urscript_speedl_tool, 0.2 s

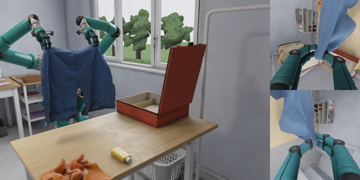R -497 78 1283, 48 67 -56, 45 -74 -50, 0, tips 0 -3 145, 12 10 146, -12 10 147. L -257 74 1486, 49 66 -56, -44 75 50, 0, tips 0 10 145, 12 -2 145, -12 -2 146. Base. Camera 624, 0 25 97, 100 1 0

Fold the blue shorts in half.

speedl(in_tool([0.098, -0.129, -0.064, 0.30, 0.01, 0.00]), a=5) # right
rq_move(255) # right
set_thumb([0.000, 0.000, 0.000]) # right
set_index([0.000, 0.000, 0.000]) # right
set_middle([0.000, 0.000, 0.000]) # right
speedl(in_tool([-0.091, 0.133, -0.066, -0.31, 0.00, 0.00]), a=5) # left
rq_move(255) # left
set_thumb([0.000, 0.000, 0.000]) # left
set_index([0.000, 0.000, 0.000]) # left
set_middle([0.000, 0.000, 0.000]) # left
set_base([0.000, 0.000, 0.00])
